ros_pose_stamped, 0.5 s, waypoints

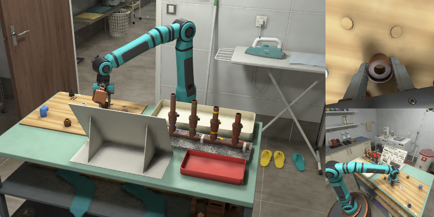R 639 -75 892, 0 0 -100, -80 60 0, 39. Base. Camera 1664 1472 1811, -61 -65 -46, -73 68 2
pose: {position: {x: 0.6392, y: -0.0748, z: 0.8921}, orientation: {x: 0.447, y: -0.895, z: 0.000, w: 0.001}}
gripper: {position: 0.0387}
base: {forward: 0.0000, left: 0.0000, turn_left: 0.000}

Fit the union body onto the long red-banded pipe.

pose: {position: {x: 0.6242, y: -0.0101, z: 0.9522}, orientation: {x: 0.447, y: -0.895, z: 0.000, w: 0.000}}
gripper: {position: 0.0289}
base: {forward: 0.0000, left: 0.0001, turn_left: 0.000}
